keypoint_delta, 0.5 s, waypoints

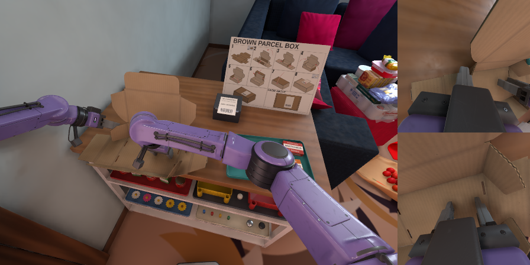R -137 562 400, 7 96 27, 97 0 -25, 52. L -335 517 501, 52 75 41, 84 -34 -42, 0. Base. Head -2 48. Camera 1380, 0 74 67, 100 0 0

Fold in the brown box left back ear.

R500512503504500498495500499 L555504478501500498501500498 B500500500 E499500
